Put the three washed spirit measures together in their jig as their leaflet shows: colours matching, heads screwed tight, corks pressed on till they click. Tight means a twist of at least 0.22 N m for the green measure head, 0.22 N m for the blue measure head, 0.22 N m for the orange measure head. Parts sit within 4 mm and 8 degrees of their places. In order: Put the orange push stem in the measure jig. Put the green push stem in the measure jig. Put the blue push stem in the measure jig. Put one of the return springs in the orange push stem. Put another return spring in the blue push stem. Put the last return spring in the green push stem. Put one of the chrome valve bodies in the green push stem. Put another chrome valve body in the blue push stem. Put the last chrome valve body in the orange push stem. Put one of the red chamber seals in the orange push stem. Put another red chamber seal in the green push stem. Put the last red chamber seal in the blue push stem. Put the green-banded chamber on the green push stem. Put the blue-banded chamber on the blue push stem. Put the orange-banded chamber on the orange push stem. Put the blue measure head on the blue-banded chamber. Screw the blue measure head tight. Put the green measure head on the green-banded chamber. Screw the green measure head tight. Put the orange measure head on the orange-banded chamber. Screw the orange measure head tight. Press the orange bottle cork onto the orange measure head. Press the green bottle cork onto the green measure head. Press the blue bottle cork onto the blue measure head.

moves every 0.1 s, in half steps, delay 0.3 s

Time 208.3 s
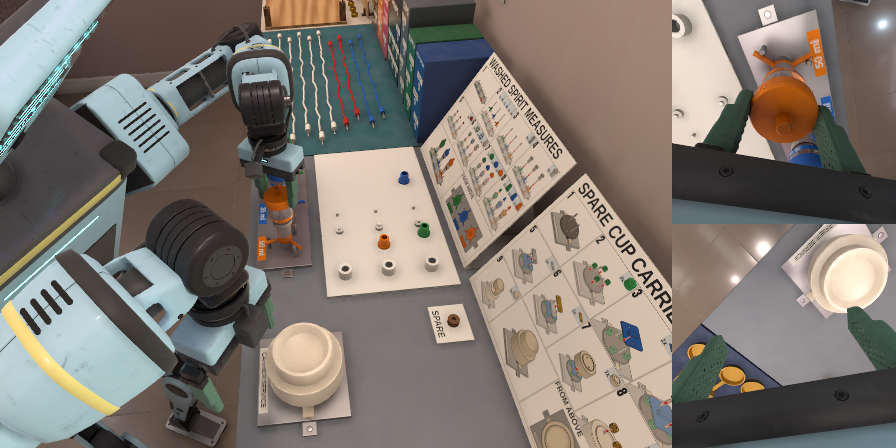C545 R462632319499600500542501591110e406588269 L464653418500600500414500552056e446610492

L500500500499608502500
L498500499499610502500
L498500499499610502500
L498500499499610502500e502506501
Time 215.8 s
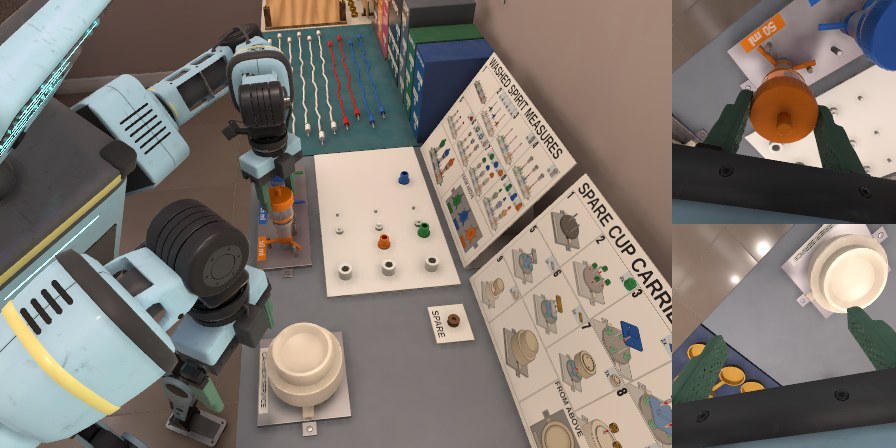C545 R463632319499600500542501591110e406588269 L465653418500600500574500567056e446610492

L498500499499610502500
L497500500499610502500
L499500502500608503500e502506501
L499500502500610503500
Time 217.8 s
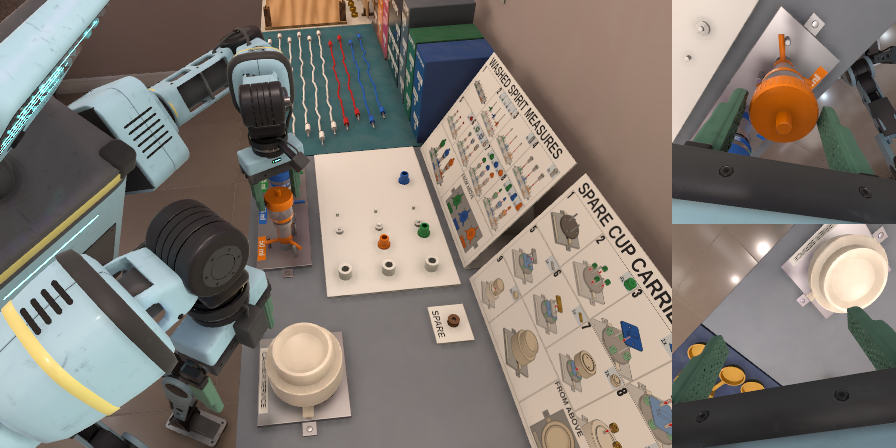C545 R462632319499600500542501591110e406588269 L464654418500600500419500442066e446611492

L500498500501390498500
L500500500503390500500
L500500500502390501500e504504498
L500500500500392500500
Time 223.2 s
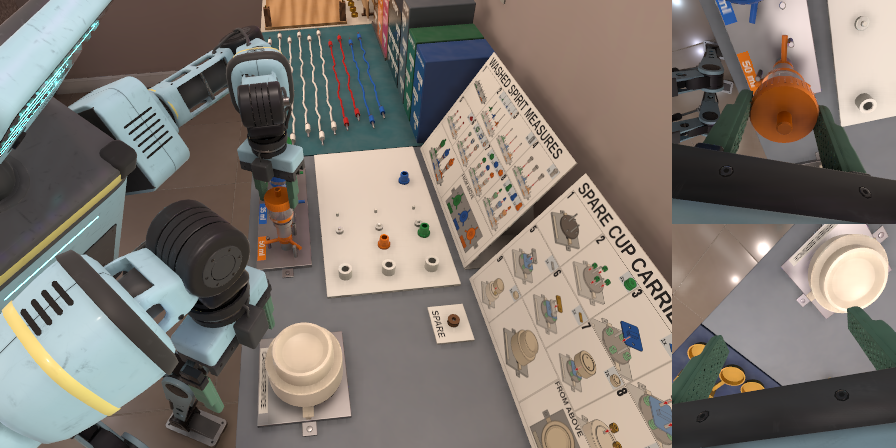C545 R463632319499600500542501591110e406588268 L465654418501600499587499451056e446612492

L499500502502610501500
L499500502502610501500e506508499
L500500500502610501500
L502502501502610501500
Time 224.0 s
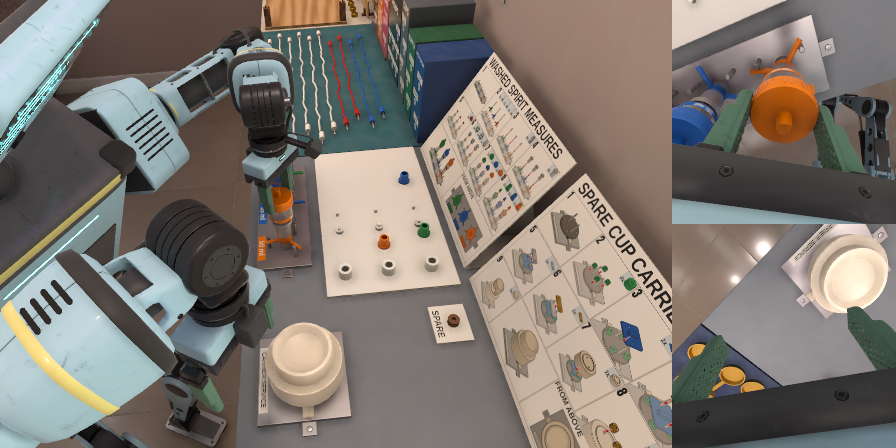C545 R462632319499600500542501591110e406588269 L464654418500600500443500418056e446612492

L500500500500512500500
L500500500502456501500
L500500500502412501500
L500500500500394500500e500502500
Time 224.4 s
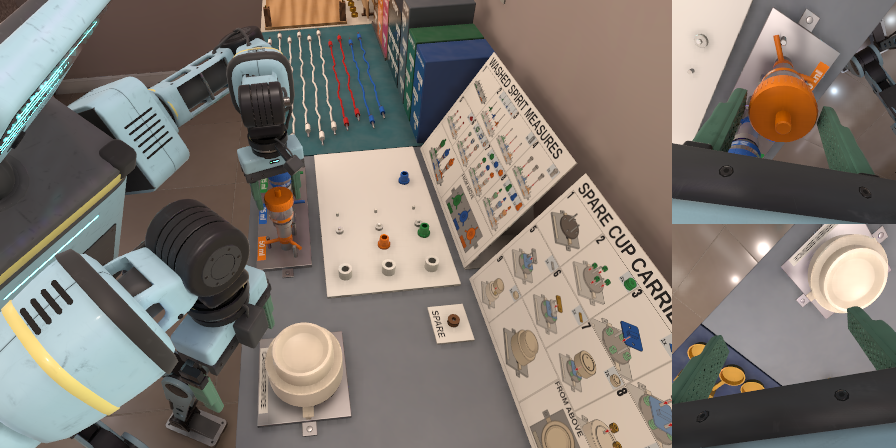C545 R462632319499600500542501591110e406588269 L464654418500600500407500462066e446612492

L500500500501392498500
L500500500501392498500
L500500500500394500500
L500500500500394500500
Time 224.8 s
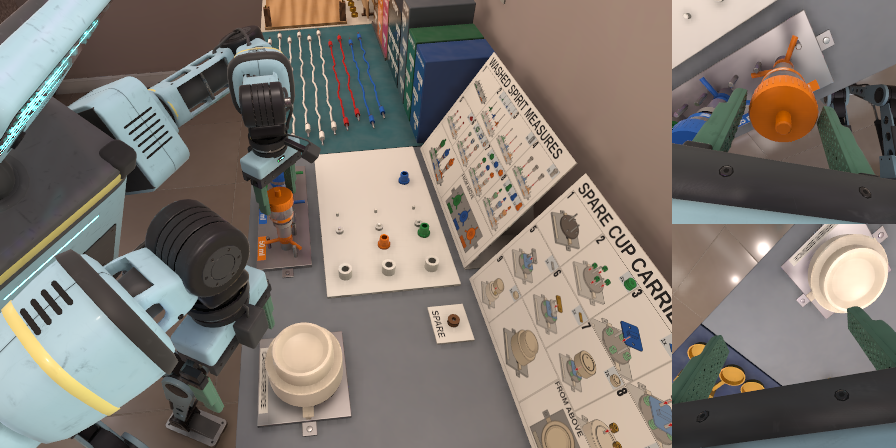C545 R462632319499600500542501591110e406588269 L464654418500600500448500414066e446611492

L500500500500392500500e501502498
L500500500501392498500
L500502500501392498500
L500500500500394500500
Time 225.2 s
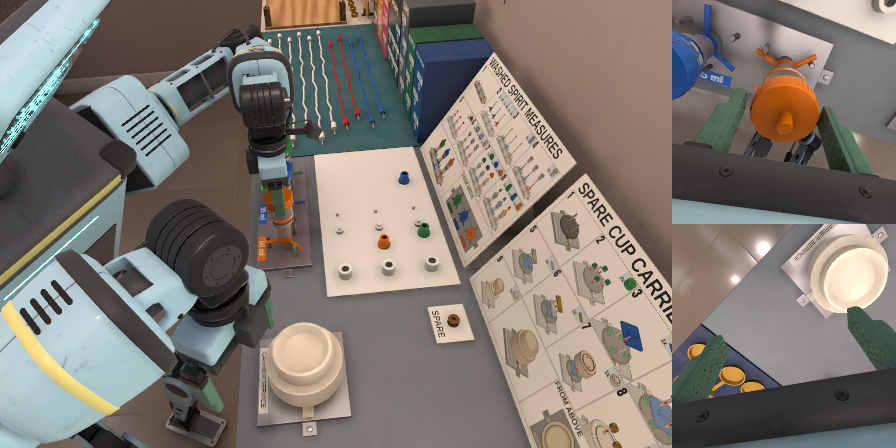C545 R462632319499600500542501591110e406588269 L464654418500600500527500404066e446611492

L500500500500394500500e503502497
L500500500500392500500
L500500500500392500500
L500500500500392500500
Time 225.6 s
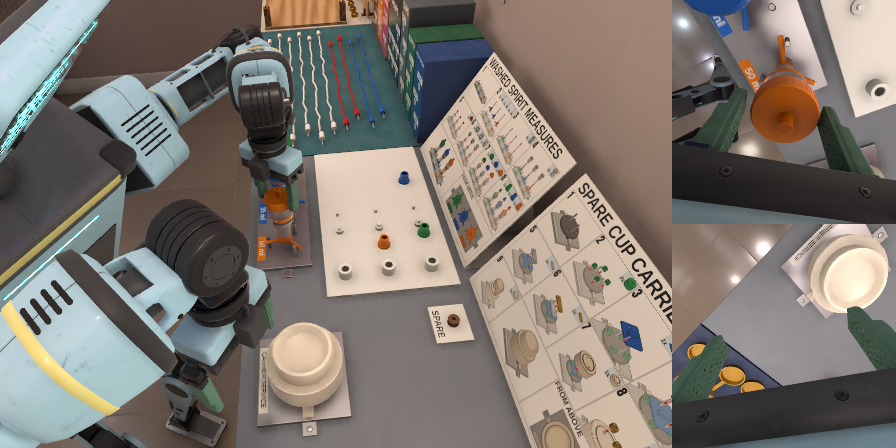C545 R462632319499600500542501591110e406588269 L464654418500600500588500453066e446611492

L500500500500394500500
L500500500500392500500
L501500498500394500500e504504498
L500500500502394501500
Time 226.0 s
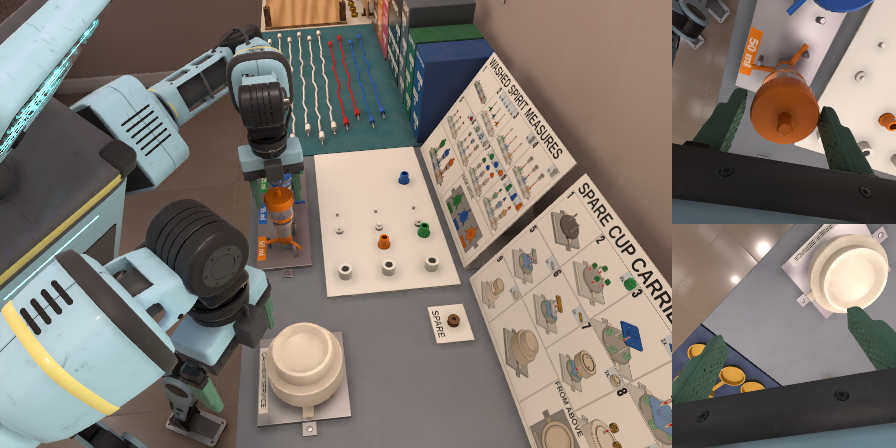C545 R462632319499600500542501591110e406588269 L464654418500600500595500532066e446611492

L500500500502392501500
L500500500501392498500
L500500500501392498500
L500500500500394500500
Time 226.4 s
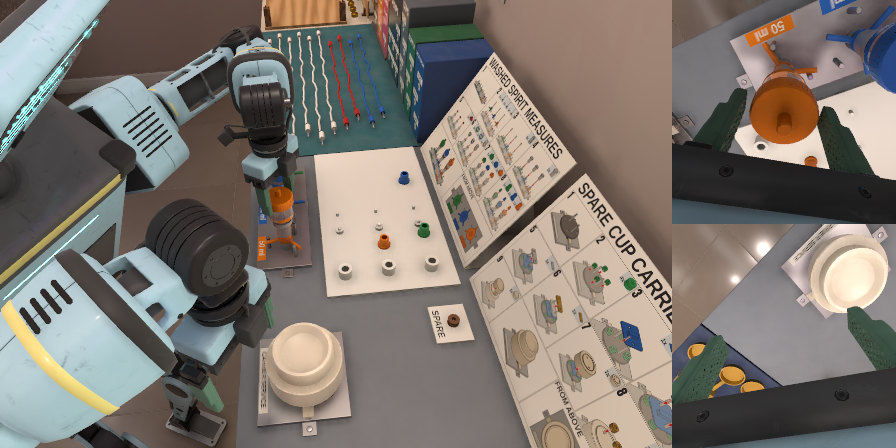C545 R462632319499600500542501591110e406588269 L464654418500600500542500591066e446611492

L500500500500394500500e501502498
L500500500500392500500
L500500500501392498500
L500500500501392498500
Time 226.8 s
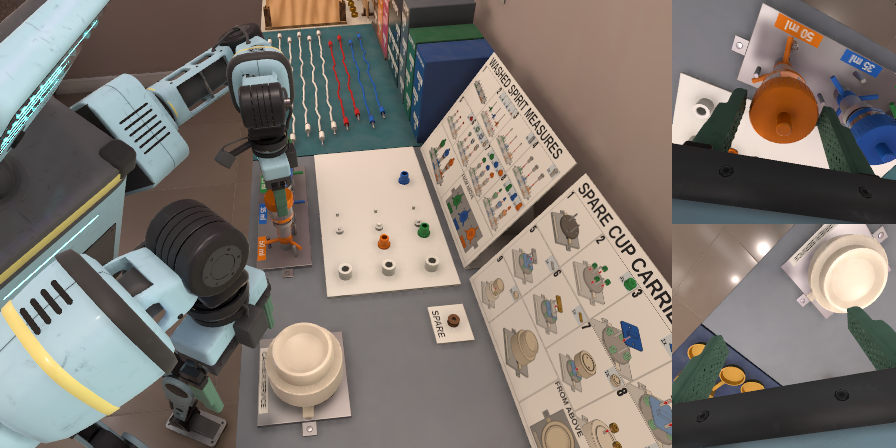C545 R462632319499600500542501591110e406588269 L464654418500600500462500593066e446610492

L500500500500400500479
L500500500500436500500
L500500500500476500500
hold
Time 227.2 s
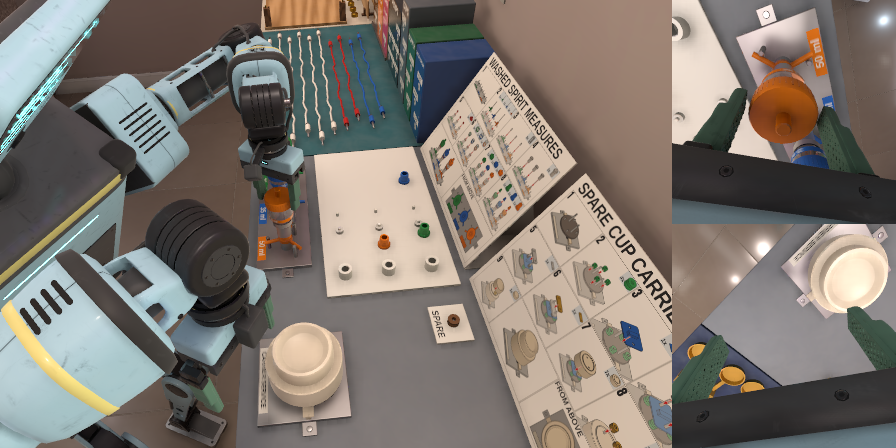C545 R462632319499600500542501591110e406588269 L464654418500600501407500536066e446610492

hold
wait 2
L500500500500542500500e502506501
L500500500500584500500
L500500500500600500500
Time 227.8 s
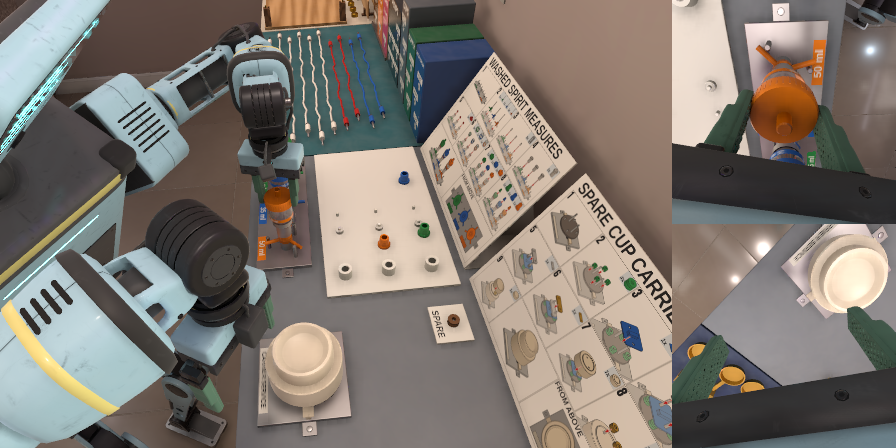C545 R462632319499600500542501591110e406588269 L464654418500600500402499518055e446610492

L500500500499602502500
L500500500499602502500
L500500500499600502500e500506503
L498500499499602502500
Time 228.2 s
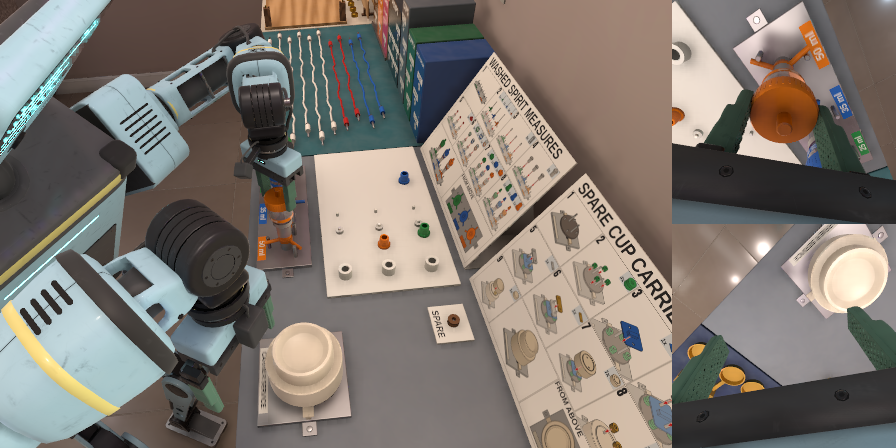C545 R462632319499600500542501591110e406588269 L464654418500600501429500571055e446610492

L498500499499602502500
L498500499499602502500
L498500499499602502500
L498500499499600502500
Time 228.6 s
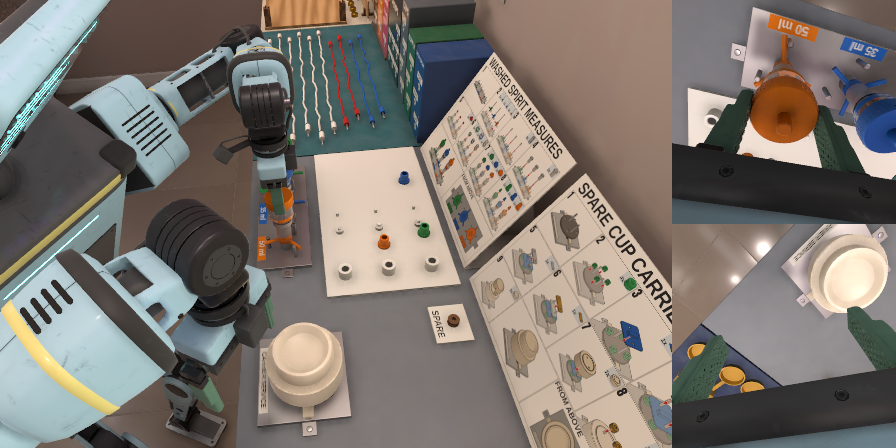C545 R463632319499600500542501591110e406588269 L465654418500600501498499600055e446611492

L500500500499602502500e502510501
L499500502500602503500
L497500500500602503500
L498500499500600503500
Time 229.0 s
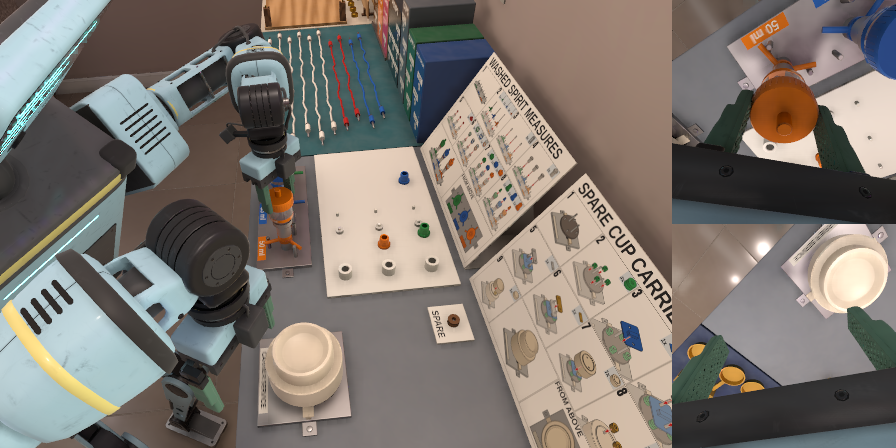C545 R463632319499600500542501591110e406588269 L465654418501600500568499574055e446610492

L498500499500602503500
L497500500500602503500
L497500500500600503500
L499500502500590503500
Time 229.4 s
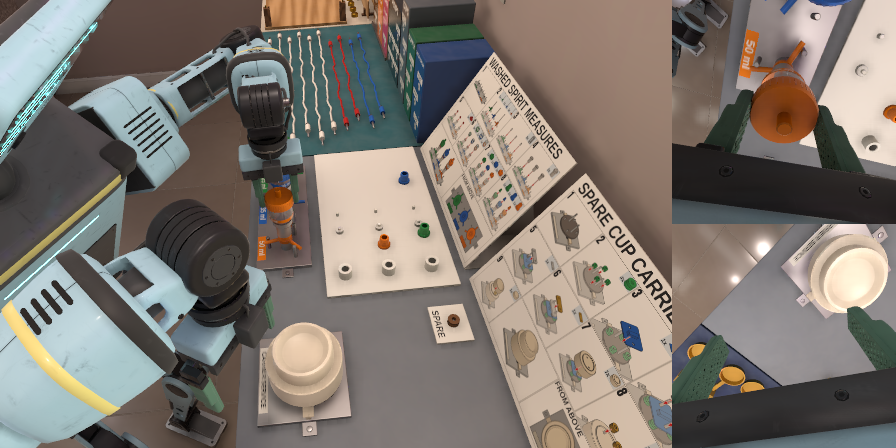C545 R462632319499600500542501591110e406588269 L465654418501600500600499506055e446611492

L499500502500580503500
L499500502500566503500
L499500502502558501500
L497500500502548501500e504506501
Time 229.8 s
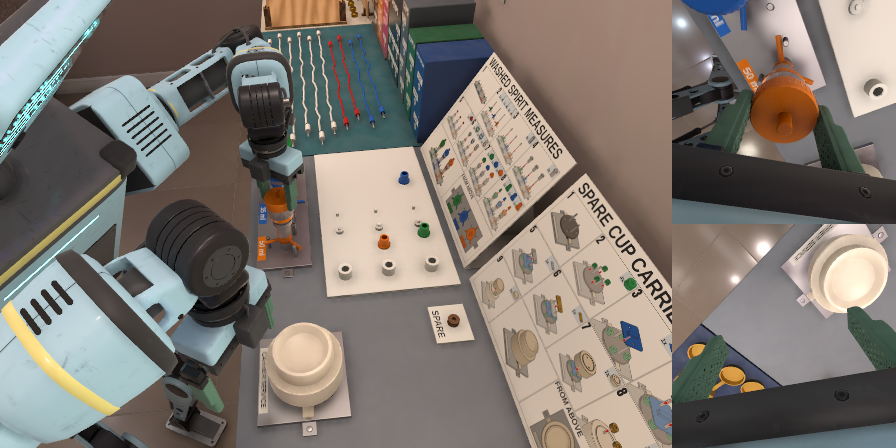C545 R463632319499600500542501591110e406588269 L465654418501600499579499439055e446611492

L499500502502540501500
L499500502502536501500
L499500502502536501500
L499500502502536501500
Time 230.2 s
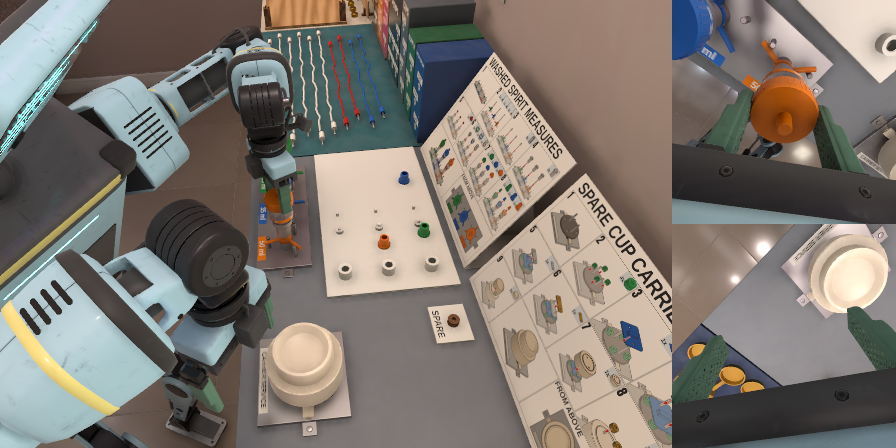C545 R462632319499600500542501591110e406588269 L464654418501600499548499412055e446612492

L499500502502538501500
L499500502502538501500
L499500502502536501500
L500500500502536501500
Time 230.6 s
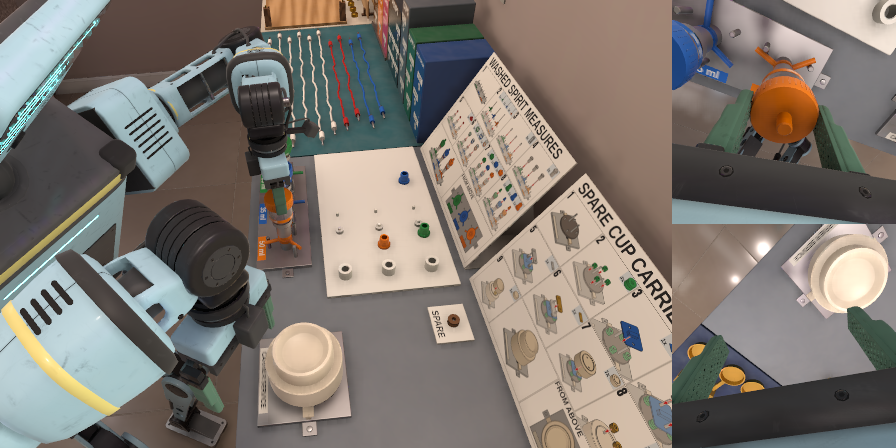C545 R462632319499600500542501591110e406588269 L464654418501600499522499402055e446612493

L500500500502536501500
L499500502502526501500
L499500502502518501500
L500500500500498500500
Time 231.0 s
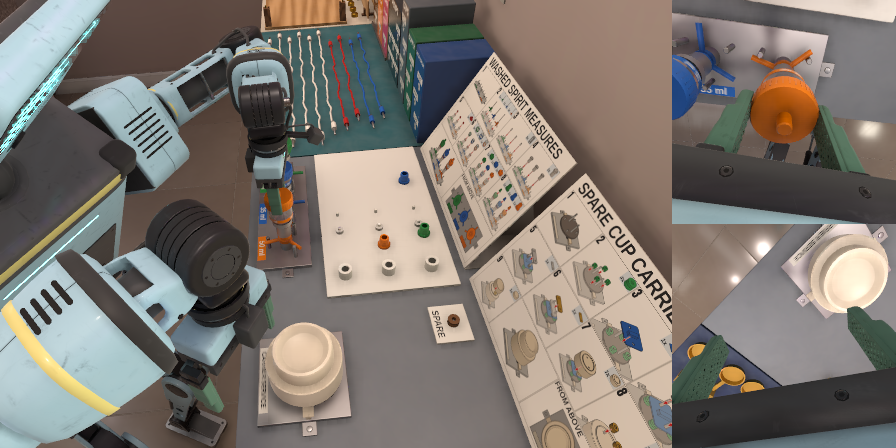C545 R462632319499600500542501591110e406588269 L464654418500600499491499400055e446612492

hold
hold
hold
hold
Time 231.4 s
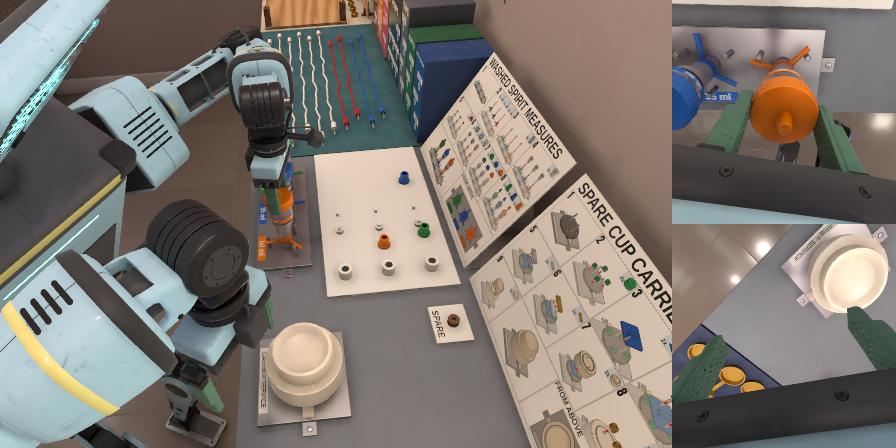C545 R462632319499600500542501591110e406588269 L464654418500600499489499401055e446612493

L500500500500456500500
L500500500500416500500
L500500500500406500500
L500500500500414500500
L500500500502436501500
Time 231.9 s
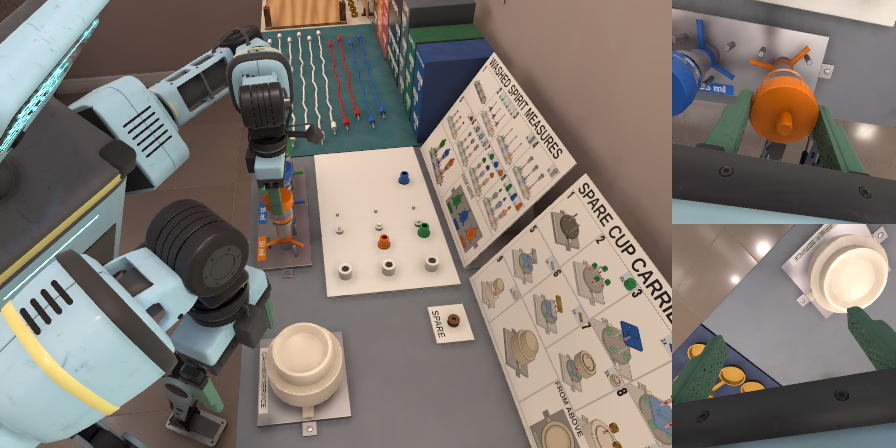C545 R462632319499600500542501591110e406588269 L464654418500600499511499401055e446611492

L500500500502462501514
L500500500500482500500
L500500500500494500500
hold
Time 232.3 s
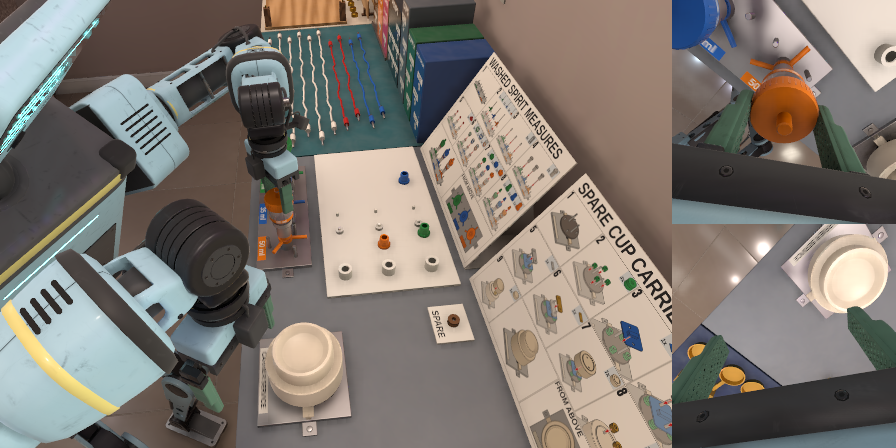C545 R462632319499600500542501591110e406588269 L465654418501600499562499421055e446611492

L500498500
L500482500
L502466501
L510454501500494500500
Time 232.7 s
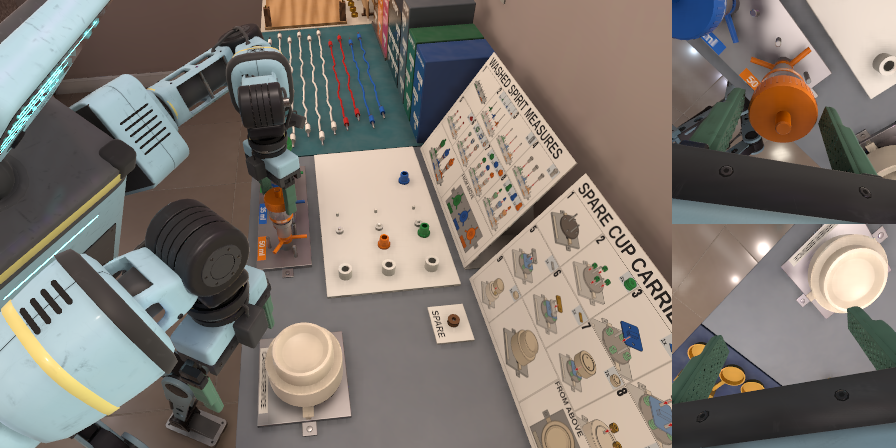C545 R462632319499600500542501591110e406588269 L464654418501600499566499425069e446611492

L521450499500486500490e513488487
L535464498500476500500
L548484498502470501488
L555500499502466501500
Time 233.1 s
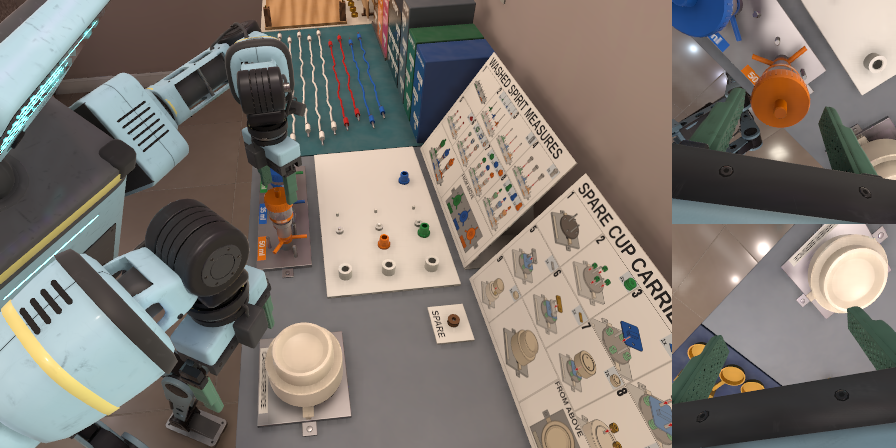C545 R462632319499600500542501591110e406588269 L467644418501600499570499428062e447608491

L554510498500466500490
L552518499500466500500
L554522501500464500495
L554528498500464500500
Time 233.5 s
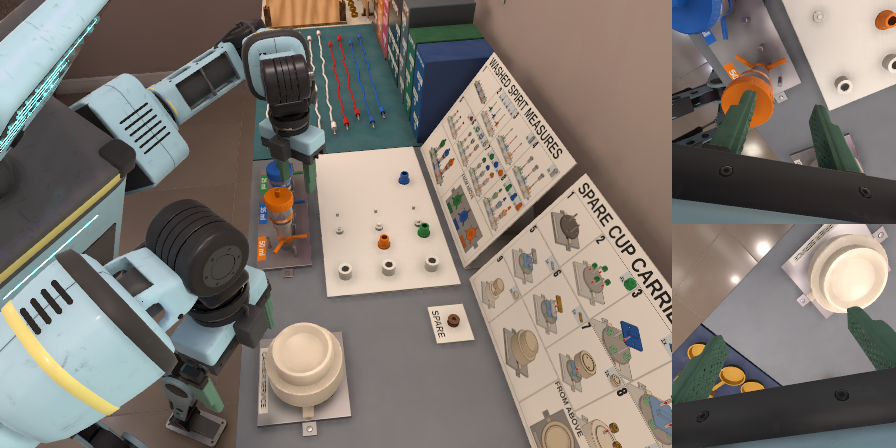C545 R462632319499600500542501591110e406588269 L476643418500600500583500445043e450607488

L554536498501466498500
L555546499501466498500
L552550499500466500500e517516486
L552554499500464500500
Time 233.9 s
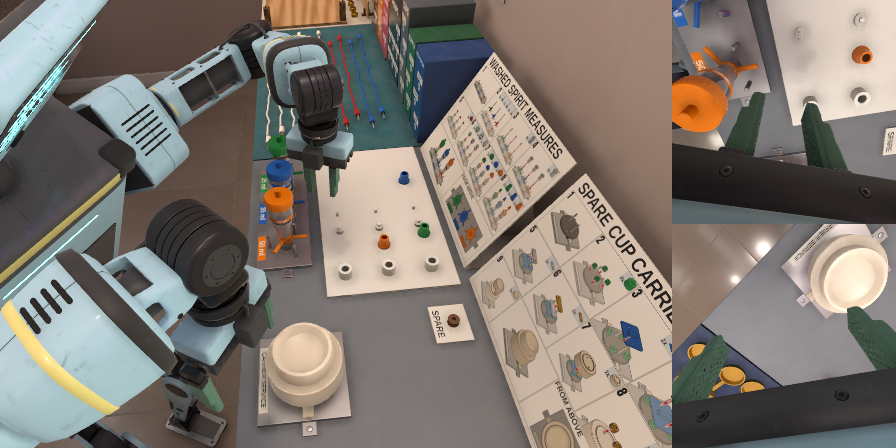C545 R462632319499600500542501591110e406588269 L488648417499600500595501469035e453606485

L555556499500464497500
L555554499500466497500
L554552498500466500500
L554554498500464500500
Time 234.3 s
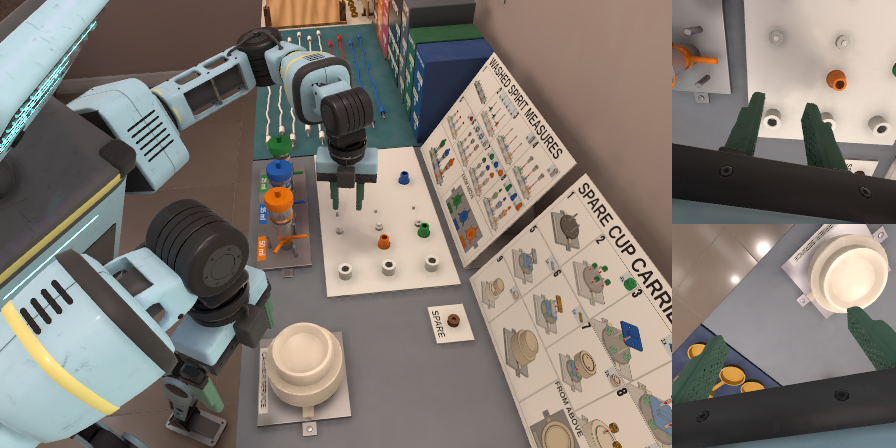C545 R462632319499600500542501591110e406588269 L500660417499600500600501495035e457609482

L552554499500466497500
L544544500500472497500
L530532499500480500500
L517516498500490500500
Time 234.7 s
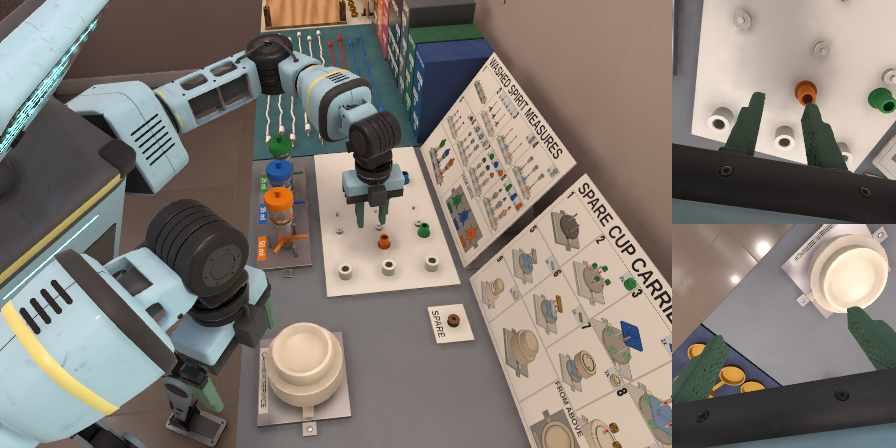C545 R463632319499600500542501591110e406588269 L514673417500600500597500525035e463611475

hold
hold
hold
hold
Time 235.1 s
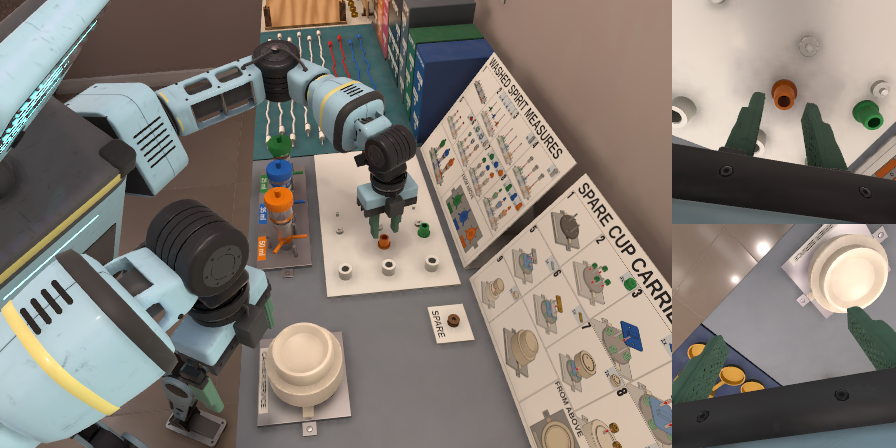C545 R463632319499600500542501591110e406588269 L518678417499600500594501534035e465612472

L500514497
L500526497
L498532499e503500497
L500530500
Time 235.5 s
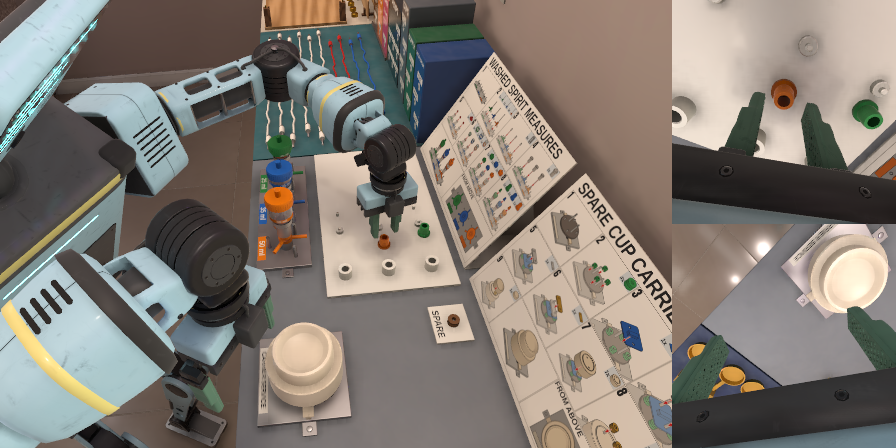C545 R462632319499600500542501591110e406588269 L518678417500600500594500534035e465612472

L500520500
L500512500
L500508500
L500506500
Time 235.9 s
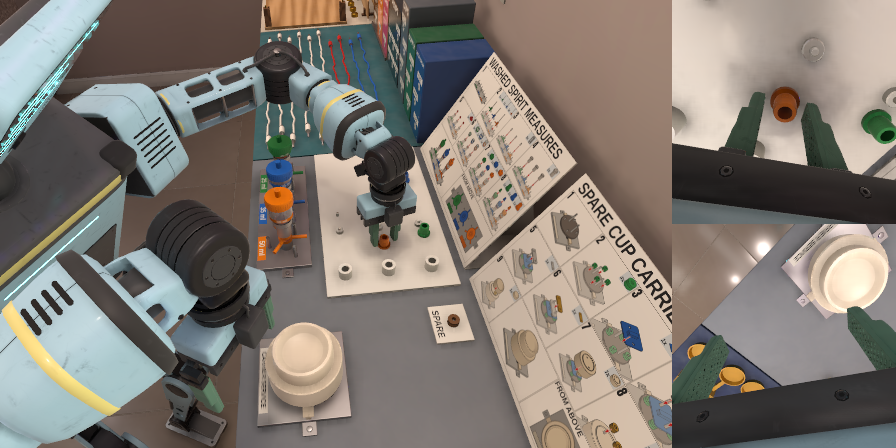C545 R462632319499600500542501591110e406588269 L518684417500600500594500534035e466613471

hold
hold
L500500500500500500465
hold
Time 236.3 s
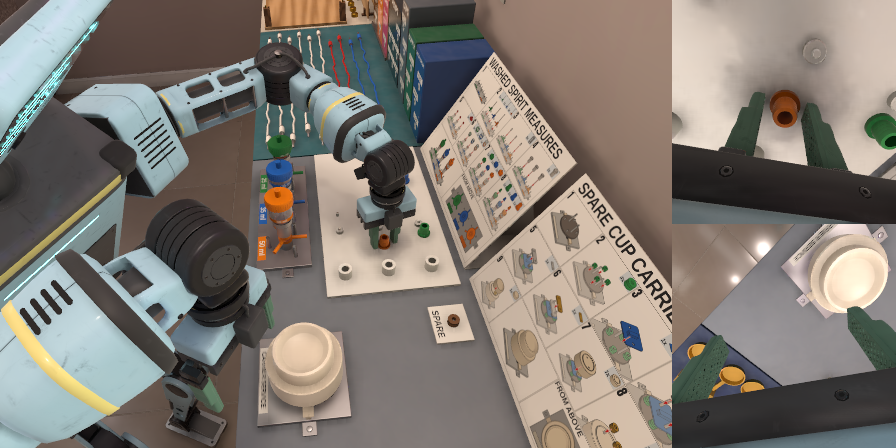C545 R462632319499600500542501591110e406588269 L518686417500600500594500534035e466613470

hold
hold
L500496500
L500482500
L497462500500498500500
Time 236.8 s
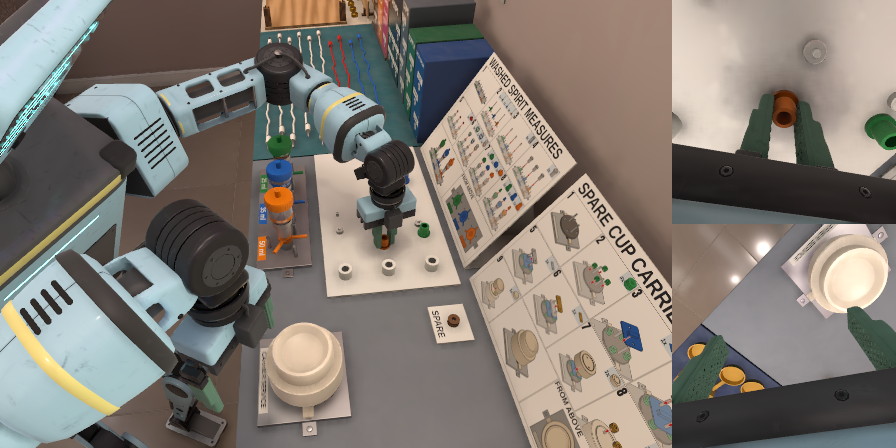C545 R462632319499600500542501591110e406588269 L518686417500600500594500534020e466613470

L489448501500494500500
L476442501500488500500
L455438501500476500500
L438438503500468500500
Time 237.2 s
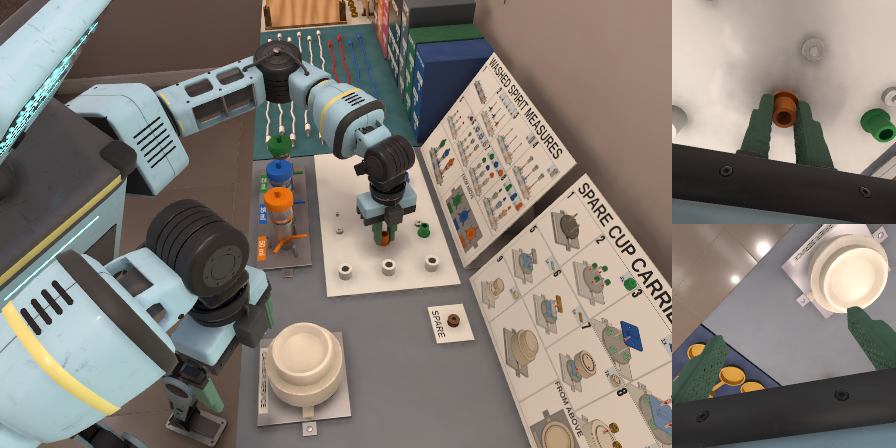C545 R463632319499600500542501591110e406588269 L517680417500600500594500535020e465611472

L431438502500464500500
L428438502500464500500e471498535
L429438501502464501500
L429438501502464501500
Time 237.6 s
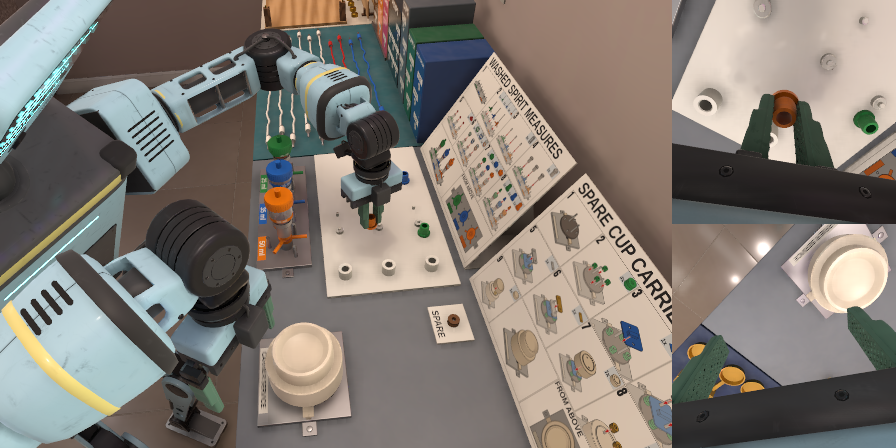C545 R462632319499600500542501591110e406588269 L507667417501600500585499552020e459607479

L429436501502462501500
L428438502499462502500
L428440502499464502500
L431446502500464503500
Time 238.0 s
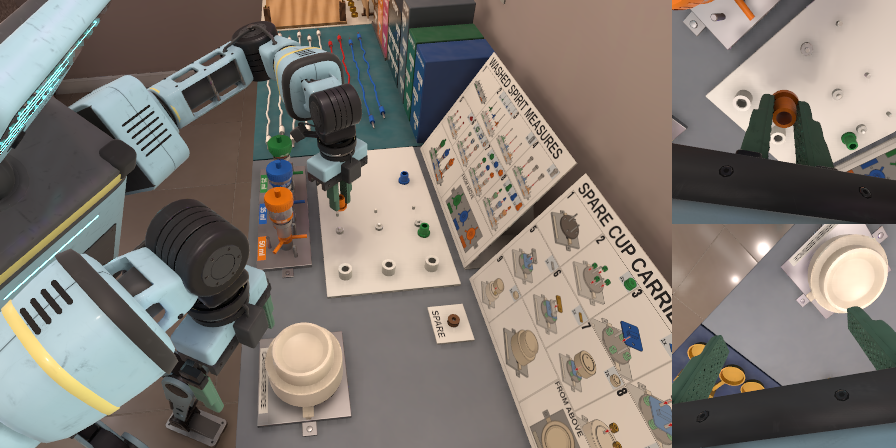C545 R463632319499600500542501591110e406588269 L493654417501600500571499571020e454606484

L432458501502464501500
L435476500502466501500
L445494501499472502500
L457506501499478502500
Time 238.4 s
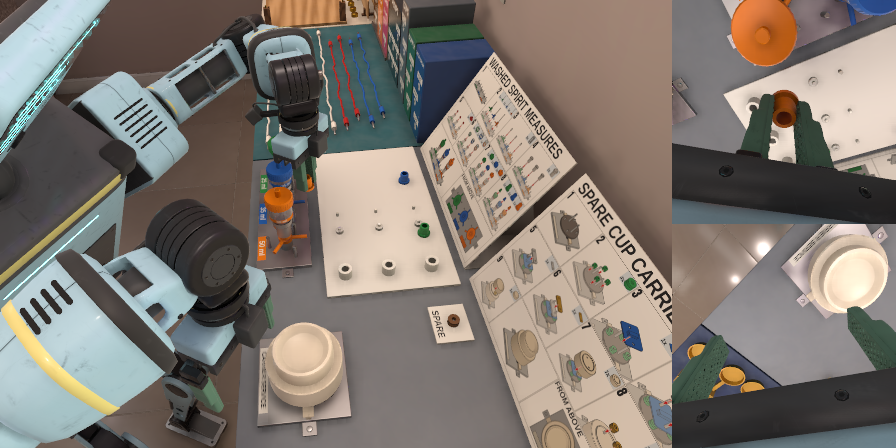C545 R462632319499600500542501591110e406588269 L477642418501600500548500588020e450604488

L476506501
hold
hold
hold
